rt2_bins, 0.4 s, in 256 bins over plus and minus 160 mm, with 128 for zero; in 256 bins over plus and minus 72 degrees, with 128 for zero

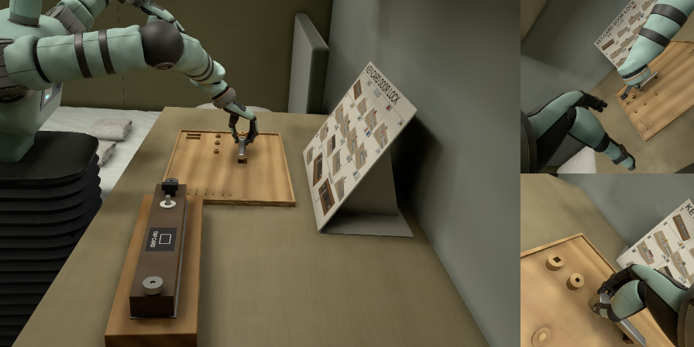R 596 23 857, 0 0 -100, 100 -8 0, 14, tips 13 24 104, 21 50 105, 4 51 105. L 384 133 1084, 0 0 -100, -100 0 0, 81, tips 13 10 103, 18 -89 104, 3 -90 105. Base. Camera 474 -1218 1327, 13 90 -41, 99 -12 5

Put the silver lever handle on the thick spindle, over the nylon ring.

0 128 128 147 128 128 128 255 128 128 128 128 128 128 128 128 128 128 128 128 128 128 128 0 128 128 128 128 128 128 128 128 128 128 128 128
